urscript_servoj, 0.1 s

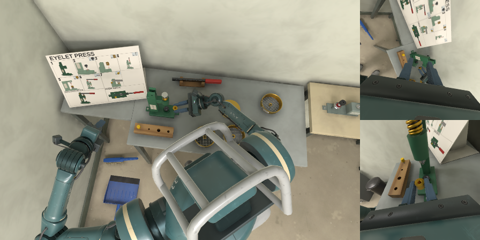R joints 5 29 -18 95 -96 52 -66, 462 -122 889, 39 81 -44, 90 -44 0, 23. L joints 35 59 -15 133 -107 82 84, 435 211 1161, 56 -42 -72, 32 -69 65, 35. Torso joints 492. Base. Camera 77 81 1999, 28 -16 -95, -48 -88 1
servoj([0.0858, 0.5082, -0.3147, 1.6628, -1.6752, 0.9012, -1.1441]) # right
rq_move(202) # right
servoj([0.6147, 1.0250, -0.2654, 2.3176, -1.8647, 1.4304, 1.4723]) # left
rq_move(173) # left
set_torso([0.492])
set_base([0.000, 0.000, 0.0000])

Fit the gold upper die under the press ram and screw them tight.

servoj([0.1265, 0.5041, -0.3135, 1.6191, -1.6577, 0.9202, -1.1578]) # right
rq_move(255) # right
servoj([0.8432, 0.8155, -0.4827, 2.2333, -1.9572, 1.6472, 1.7528]) # left
set_base([0.000, 0.000, -0.0001])
